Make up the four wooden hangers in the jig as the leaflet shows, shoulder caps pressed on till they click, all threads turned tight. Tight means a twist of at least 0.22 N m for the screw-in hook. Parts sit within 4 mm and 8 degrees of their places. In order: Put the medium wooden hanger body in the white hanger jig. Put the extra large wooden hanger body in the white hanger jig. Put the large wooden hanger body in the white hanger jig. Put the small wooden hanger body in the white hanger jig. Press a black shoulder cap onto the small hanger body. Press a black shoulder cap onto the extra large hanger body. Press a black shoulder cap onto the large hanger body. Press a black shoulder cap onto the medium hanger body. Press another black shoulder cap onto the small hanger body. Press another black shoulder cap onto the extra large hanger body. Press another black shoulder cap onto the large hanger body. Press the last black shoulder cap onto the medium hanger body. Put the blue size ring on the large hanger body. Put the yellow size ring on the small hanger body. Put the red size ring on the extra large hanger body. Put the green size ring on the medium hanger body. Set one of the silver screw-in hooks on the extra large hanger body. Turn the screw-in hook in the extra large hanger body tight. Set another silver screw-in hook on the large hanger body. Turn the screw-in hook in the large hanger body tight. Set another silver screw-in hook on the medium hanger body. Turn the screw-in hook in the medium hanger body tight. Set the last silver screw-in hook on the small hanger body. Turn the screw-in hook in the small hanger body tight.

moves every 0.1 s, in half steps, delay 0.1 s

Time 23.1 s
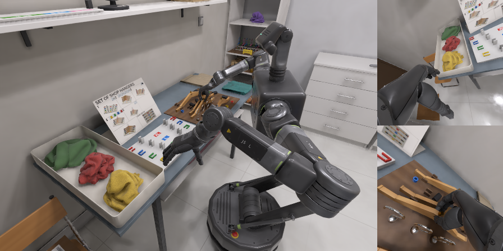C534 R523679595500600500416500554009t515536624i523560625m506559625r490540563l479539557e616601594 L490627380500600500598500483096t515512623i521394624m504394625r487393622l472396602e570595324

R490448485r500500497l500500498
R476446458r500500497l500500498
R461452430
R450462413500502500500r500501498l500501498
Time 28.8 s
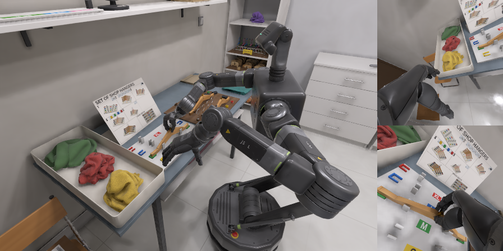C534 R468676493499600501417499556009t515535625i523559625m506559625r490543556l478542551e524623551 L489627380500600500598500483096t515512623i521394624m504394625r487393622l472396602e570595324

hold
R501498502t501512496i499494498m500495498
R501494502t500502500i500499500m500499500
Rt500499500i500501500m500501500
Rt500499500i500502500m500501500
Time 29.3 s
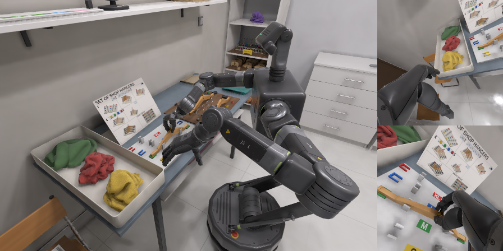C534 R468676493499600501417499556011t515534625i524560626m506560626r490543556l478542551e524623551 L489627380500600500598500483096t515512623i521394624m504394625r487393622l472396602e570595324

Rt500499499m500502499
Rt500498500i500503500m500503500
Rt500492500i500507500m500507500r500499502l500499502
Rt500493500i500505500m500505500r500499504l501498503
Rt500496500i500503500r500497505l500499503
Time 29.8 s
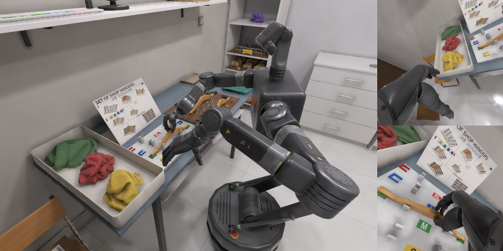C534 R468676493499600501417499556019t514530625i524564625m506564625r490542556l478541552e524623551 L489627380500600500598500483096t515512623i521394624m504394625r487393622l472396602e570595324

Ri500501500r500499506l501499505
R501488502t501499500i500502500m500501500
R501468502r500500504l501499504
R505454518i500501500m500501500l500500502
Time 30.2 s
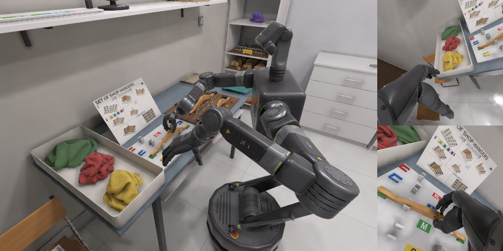C534 R467674493499600500417499556027t515526625i524568625m506567625r490541564l479539558e524622551 L489627380500600500598500483096t515512623i521394624m504394625r487393622l472396602e570595324

R514454551r500500502e517472546
R520464581l500500501e537474571
R525478599500498500500e552480583
R527488606e562486583
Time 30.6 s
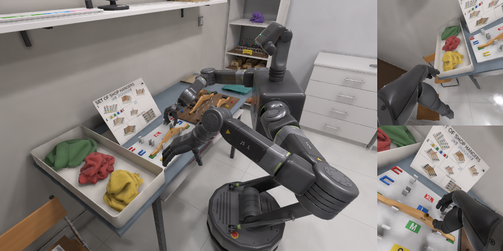C534 R470667503499600501417499556028t515525625i524568625m506568625r490540566l478539559e528618559 L489627380500600501598500483096t515512623i521394624m504394625r487393622l472396602e570595324

R527496610e570490580
R526498608e576492574
R527500606e578492567
R526502608e582490562
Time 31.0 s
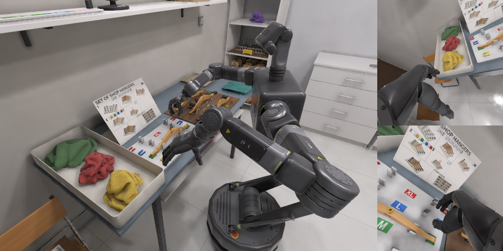C534 R475665525499600501417499555028t515525625i524568625m506568625r490540566l478539560e542616576 L489627380500600500598500483096t515512623i521394624m504394625r487393622l472396602e570594324

R525502607e583488557
R526502608499498498500
R526502608
R525500609
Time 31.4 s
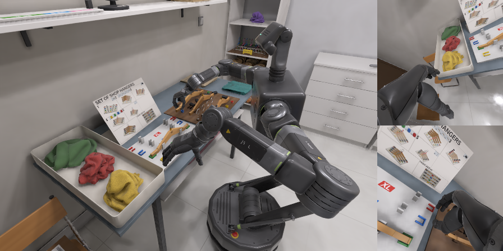C534 R480666547499600500416499555028t515525625i524568625m506568625r490540566l478539560e559613588 L489627380500600500598500483096t515512623i521394624m504394625r487393622l472396602e570595324

R526500608
R526502608
R526502608
R526502608
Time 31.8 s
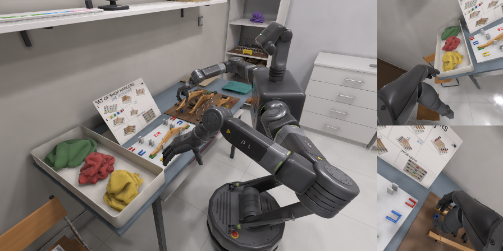C534 R486666569500600500416500554028t515525625i524568625m506568625r490540566l478539560e576611594 L489627380500600500598500483096t515512623i521394624m504394625r487393622l472396602e570595324

R525500607
R524500605500498500500
R525502607
R526502608
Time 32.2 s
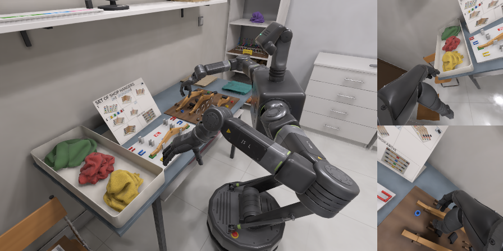C534 R491667592500600500416500554028t515525625i524568625m506568625r490540566l478539560e589609596 L489627380500600500598500483096t515512623i521394624m504394625r487393622l472396602e570595324

R525502607
R523500603
R521500590
R517500574
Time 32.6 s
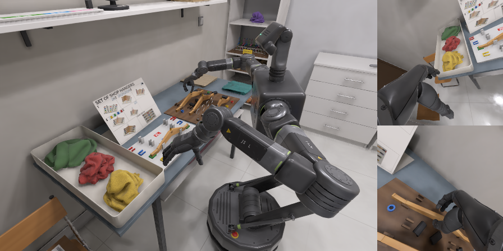C534 R496667614500600499415500553028t515525625i524568625m506568625r490540566l478539560e595608597 L489627380500600500598500483096t515512623i521394624m504394625r487393622l472396602e570595324

R513500554
R507500534
R503500515
hold
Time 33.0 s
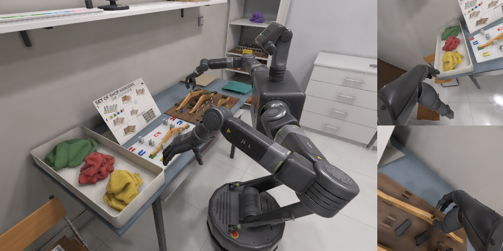C534 R499668626500600499415500553028t515525625i524568625m506568625r490540566l478539560e596608597 L489627380500600500598500483096t515512623i521394624m504394625r487393622l472396602e570595324

hold
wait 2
R499498498
R498500497e498492501
hold
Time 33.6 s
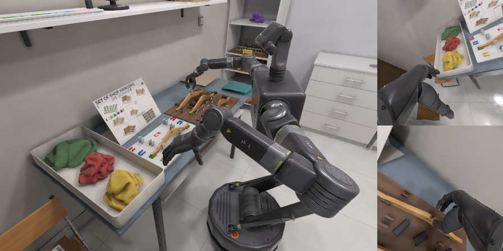C534 R499668627500600500416500554028t515525625i524568625m506568625r490540566l478539560e596608597 L489627380500600500598500483096t515512623i521394624m504394625r487393622l472396602e570595324

hold
R499500498
R499498498
R499500498
R499516498
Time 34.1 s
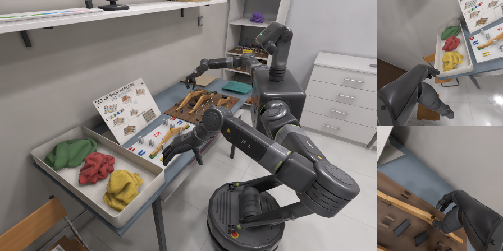C534 R499668626500600500416500553028t515525625i524568625m506568625r490540566l478539560e596607597 L489627380500600500598500483096t515512623i521394624m504394625r487393622l472396602e570595324

R499540498
R499554498
R500558500t500503500i500498500m500499500
R500542500t500506500i500495500m500495500
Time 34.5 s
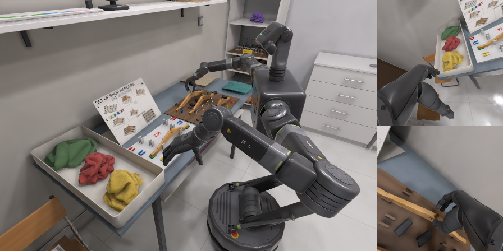C534 R499675626500600500416500554028t515525625i524568625m506568625r490540566l478539560e594608597 L489627380500600500598500483096t515512623i521394624m504394625r487393622l472396602e570595324

R500524500t500506500i500495500
Rt500506500i500494500m500495500
Rt500505500i500494500m500495500
R499498498t500505500i500494500m500495500
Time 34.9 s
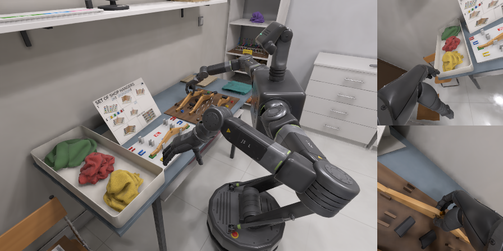C534 R499682626500600500416500554017t515532625i524563626m506563625r490540566l478539560e593610597 L489627380500600500598500483096t515512623i521394624m504394625r487393622l472396602e570595324

Ri500494500m500495500
Rt500503499i500498499m500499500
Rt501511496i499495498m500497498r500500498l501500499
Rt502518494i498493497m500494497r500500497l501500497
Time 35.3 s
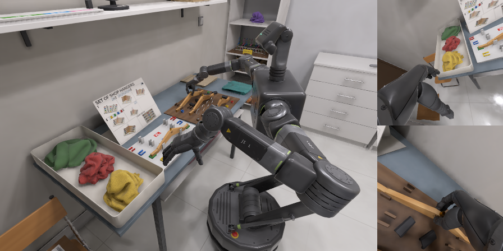C534 R499681626500600500416500554011t515533625i524559626m506559626r490540566l478539560e593610597 L489627380500600500598500483096t515512623i521394624m504394625r487393622l472396602e570595324

Rt502521492i498490496m500492496
Rt502519493r500500497l501500497
R499490498m499491496r500500497
R499470498l501500498
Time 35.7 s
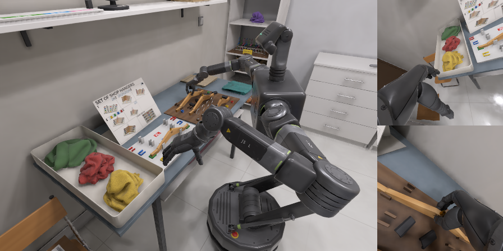C534 R499682626500600500416500554009t516535624i524559625m507559625r490540563l479539557e593610597 L489627380500600500598500483096t515512623i521394624m504394625r487393622l472396602e570595324

R495448493r500500497l500500498
R487428477
R475430454r500501497l500500498
R463444429
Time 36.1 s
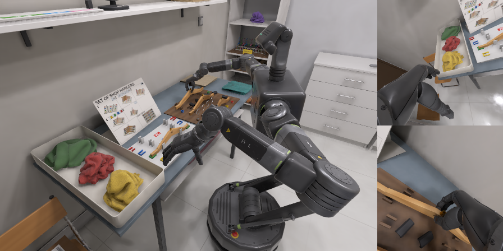C534 R498673624500600500416500554009t515535624i524559625m506559625r490540560l479539554e594608597 L489627380500600500598500483096t515512623i521394624m504394625r487393622l472396602e570595324

R453464411
R447480403r500501498l500501499
R447486403500502500500e443502495
R450492403
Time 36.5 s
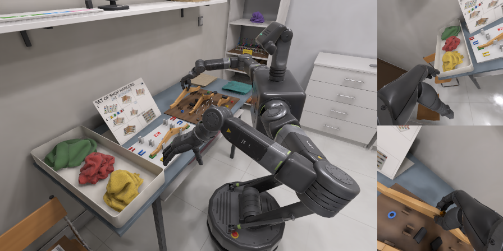C534 R489664607499600500416500554009t515535624i524559625m506559625r490541557l479540553e589608596 L489627380500600500598500483096t515512623i521394624m504394625r487393622l472396602e570595324

R450492403r499501499l500501499
R449494402
R448494400
R448494400
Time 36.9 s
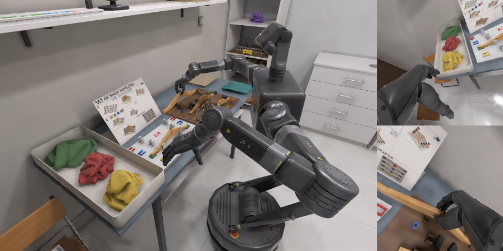C534 R478663587499600500416500554009t515535624i524559625m506559625r490542556l478541551e576610594 L489627380500600500598500483096t515512623i521394624m504394625r487393622l472396602e570595324

R449494402e418504469
R449494402e420500465
R450494406500502500500e418502459
R451494405e419504454
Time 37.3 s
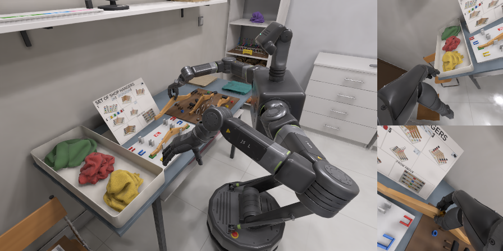C534 R467662566500600500416500554009t515535624i524559625m506559625r490542556l478541551e560611589 L489627380500600500598500483096t515512623i521394624m504394625r487393622l472396602e570595324

R450494403e420504448
R449494402e421502443
R450494403
R450494403
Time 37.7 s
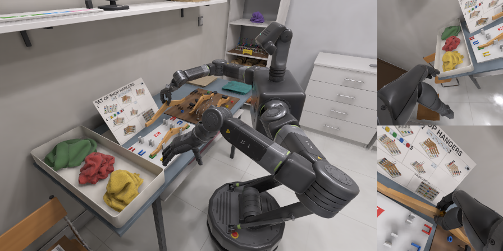C534 R455662544500600500417500555009t515535624i524559625m506559625r490542556l478541551e539612575 L489627380500600500598500483096t515512623i521394624m504394625r487393622l472396602e570595324

R450494403
R451500405
R454506408e442500416
R460516421500502500500e454502423
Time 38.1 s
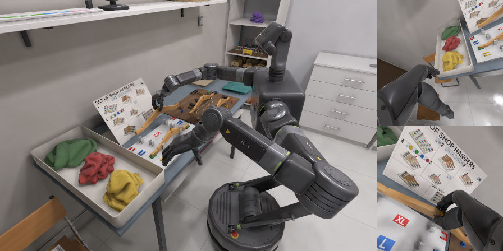C534 R446661526500600500417500555009t515535624i524559625m506559625r490542556l478541551e529613563 L489627380500600500598500483096t515512623i521394624m504394625r487393622l472396602e570595324

R471522440
R486530469
R496524491
R501514502
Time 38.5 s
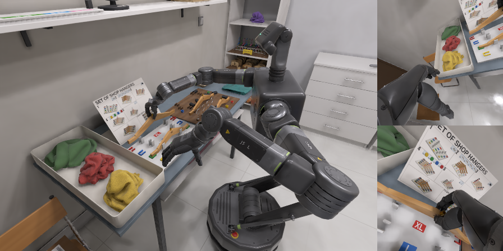C534 R439666512501600500417500556009t515535624i524559625m506559625r490542556l478541551e522615550 L489627380500600500598500483096t515512623i521394624m504394625r487393622l472396602e570595324

hold
hold
hold
hold
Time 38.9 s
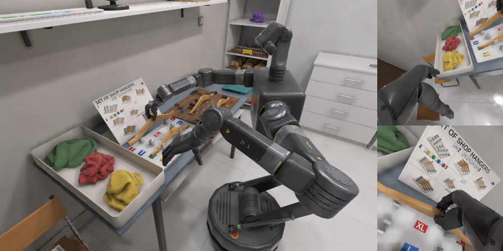C534 R439668512500600500417500556009t515535624i524559625m506559625r490542556l478541551e522616549 L489627380500600500598500483096t515512623i521394624m504394625r487393622l472396602e570595324

hold
R504496502
R505496504
hold
hold
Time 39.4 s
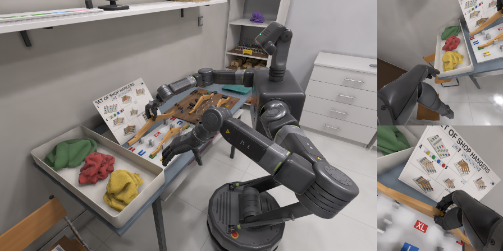C534 R439668512500600500417500556009t515535624i524559625m506559625r490542556l478541551e522616550 L489627380500600500598500483096t515512623i521394624m504394625r487393622l472396602e570595324

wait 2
R503502501501500502500
R503506498
R503510498503500501500
R502508499
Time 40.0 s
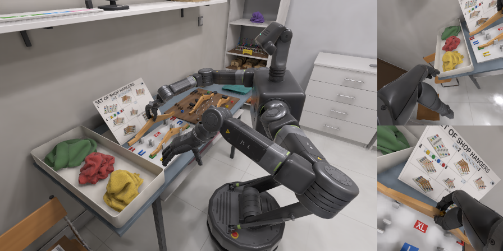C534 R439669512500600501417499556009t515535624i524559625m506559625r490542556l478541551e522616549 L489627380500600500598500483096t515512623i521394624m504394625r487393622l472396602e570595324

R501508502
R501508502
R503508501
R503508501
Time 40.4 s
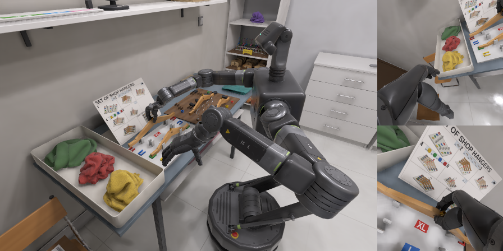C534 R439672512500600502417499556009t515535624i524559625m506559625r490542556l478541551e522617549 L489627380500600500598500483096t515512623i521394624m504394625r487393622l472396602e570595324

R503508501
R501508502
R501508502
R503508501
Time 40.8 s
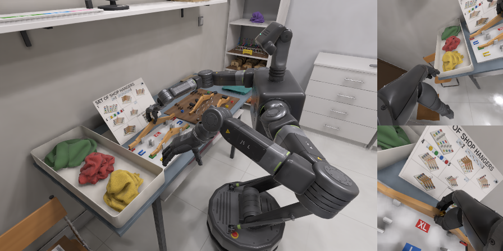C534 R439674512500600502417499556009t515535624i524559625m506559625r490542556l478541551e522619548 L489627380500600500598500483096t515512623i521394624m504394625r487393622l472396602e570595324

R503508501
R503508501
R502508503
R502508503
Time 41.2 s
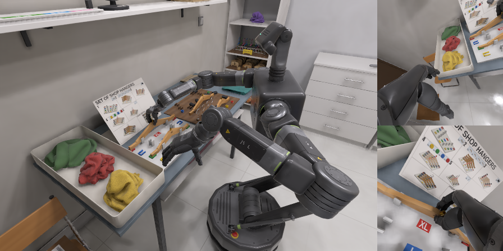C534 R439676512500600502417499556009t515535624i524559625m506559625r490542556l478541551e522620548 L489627380500600500598500483096t515512623i521394624m504394625r487393622l472396602e570595324

R502508503
R503508501
R503506501
hold
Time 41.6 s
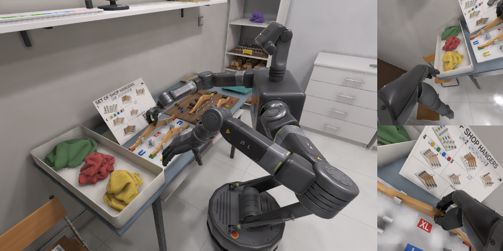C534 R440678512500600502417499556009t515535624i524559625m506559625r490542556l478541551e522621548 L489627380500600500598500483096t515512623i521394624m504394625r487393622l472396602e570595324

hold
Rt500510497i499494498m500495498
R503496501t500501500i500499500m500499500
Rt500499500i500501500m500501500
R501496502t500499500i500502500m500502500
Rt500498500i500502500m500502500
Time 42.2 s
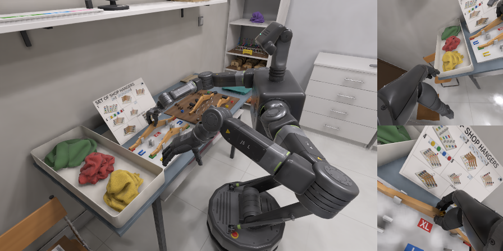C534 R440678512500600502417499556012t515534625i524560626m506560626r490542556l478541551e522621548 L489627380500600500598500483096t515512623i521394624m504394625r487393622l472396602e570595324

Rt500498500i500503500m500503500
Rt500493500i500506500m500506500r500498502l500499502
Rm500505500r500498506l501498505
Rl500500504
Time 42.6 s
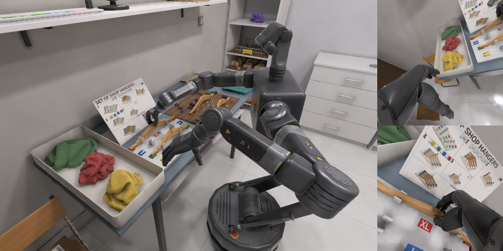C534 R440678512500600502417499556019t515530625i524564626m506564625r490542556l478541552e522621548 L489627380500600500598500483096t515512623i521394624m504394625r487393622l472396602e570595324

Rl501500502
R501496502r500500502l500500502
R503478501t500499500i500501500m500501500r500500502e499484506
R504456502e498472508
